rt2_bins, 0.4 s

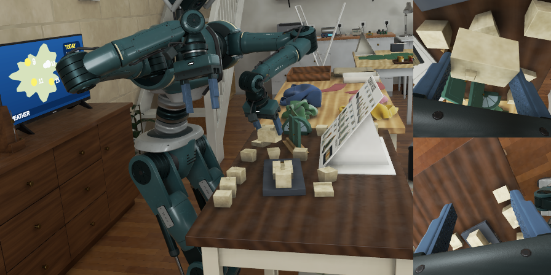R 304 -364 289, 18 -19 -96, -98 -1 -19, 66. L 290 80 114, 5 50 -87, -99 10 1, 67. Base. Camera 914 -1365 522, -50 83 -26, 86 50 -7

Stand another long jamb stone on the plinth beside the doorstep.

0 128 128 128 128 128 128 103 141 118 125 128 127 69 118 128 128 128
